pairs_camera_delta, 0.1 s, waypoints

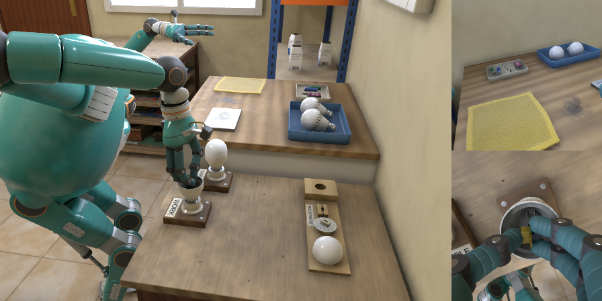R -81 58 784, 14 89 44, -51 44 -74, 5, tips 0 -12 145, 12 10 147, -12 11 147. L -97 -439 1331, 87 29 -39, -49 54 -69, 126, tips 0 75 145, 12 -74 147, -12 -74 147. Base. Camera 538, 0 -88 -48

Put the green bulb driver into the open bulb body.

R: position x=+0 y=+5 z=+4 rotation rx=-0.5 ry=-0.4 rz=+0.9 grip=-5 thumb thumb_x=+0 thumb_y=+9 thumb_z=-4 index index_x=+0 index_y=-7 index_z=-3 middle middle_x=+0 middle_y=-7 middle_z=-3 | L: position x=+0 y=+0 z=+0 | base forward=+0 left=+0 turn_left=+0.0
